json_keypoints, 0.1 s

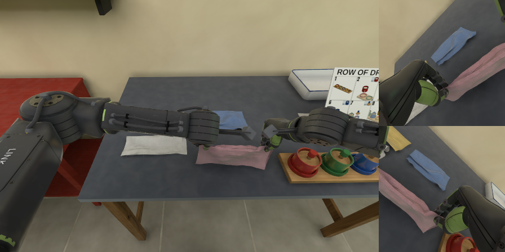R 453 -253 119, 0 1 -100, 100 10 0, 0, tips 17 34 124, 24 47 125, 4 49 125, -13 47 121, -28 49 109. L 454 -56 119, 1 0 -100, -99 11 -1, 0, tips 16 -39 123, 21 -53 126, 4 -54 125, -12 -47 122, -28 -49 110. Base. Head 0 46. Camera 103 -2 574, 69 0 -72, 0 -100 0
{"right": {"points": [452.4, -254.5, 239.5, 442.7, -253.8, 119.5, 462.6, -251.8, 119.5], "thumb": [16.6, 33.6, 123.9], "index": [24.0, 47.0, 124.7], "middle": [4.2, 49.1, 125.3], "ring": [-12.6, 46.7, 121.5], "little": [-27.8, 49.1, 109.4]}, "left": {"points": [452.3, -56.2, 238.5, 443.7, -54.7, 118.4, 463.6, -56.9, 118.7], "thumb": [15.6, -38.9, 123.0], "index": [20.5, -53.1, 125.5], "middle": [3.9, -53.7, 125.1], "ring": [-12.2, -47.1, 121.9], "little": [-28.1, -49.0, 109.6]}, "base": [0.0, 0.0, 0.000], "head": [0.000, 0.804]}

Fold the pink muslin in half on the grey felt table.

{"right": {"points": [437.5, -255.5, 239.3, 427.6, -254.9, 119.3, 447.5, -252.9, 119.3], "thumb": [17.6, 53.2, 116.7], "index": [19.8, 36.3, 119.7], "middle": [4.6, 43.0, 121.8], "ring": [-12.6, 46.6, 121.5], "little": [-27.8, 49.7, 109.4]}, "left": {"points": [436.5, -56.8, 238.5, 427.7, -55.2, 118.4, 447.7, -57.4, 118.6], "thumb": [17.5, -54.3, 116.7], "index": [19.8, -41.0, 120.4], "middle": [4.3, -48.1, 122.3], "ring": [-12.2, -46.9, 121.8], "little": [-28.0, -48.9, 109.6]}}
